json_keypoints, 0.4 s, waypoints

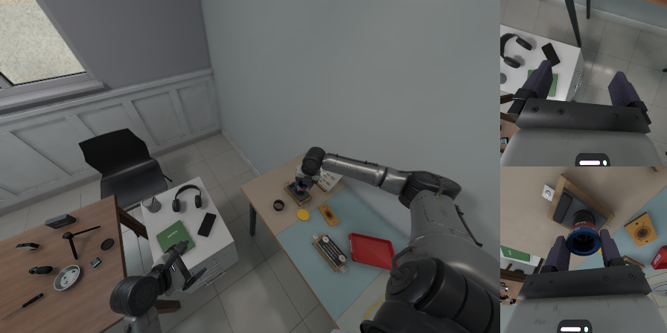R 380 -532 110, 0 0 -100, -83 -56 0, 51. L 427 17 163, 13 -68 -72, -98 0 -18, 94. Base. Camera 217 -51 770, 48 -42 -77, -66 -75 0
{"right": {"points": [379.7, -531.9, 229.7, 409.5, -512.4, 109.7, 350.4, -551.8, 109.7]}, "left": {"points": [411.3, 98.3, 249.5, 370.4, 16.8, 152.9, 482.6, 16.5, 172.9]}, "base": [0.0, 0.0, 0.000]}

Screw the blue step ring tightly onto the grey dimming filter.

{"right": {"points": [378.9, -532.3, 229.6, 412.0, -542.9, 109.8, 347.3, -521.2, 109.4]}, "left": {"points": [411.0, 98.4, 249.5, 370.1, 16.9, 152.9, 482.3, 16.6, 172.9]}, "base": [0.1, 0.1, 0.000]}
